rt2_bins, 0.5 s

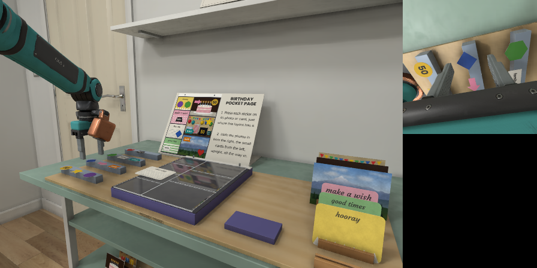R 692 129 57, 0 0 -100, 96 -27 0, 61. Camera -8 -464 288, 95 26 -19, 26 -97 0

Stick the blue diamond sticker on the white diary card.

0 128 127 128 128 128 128 113
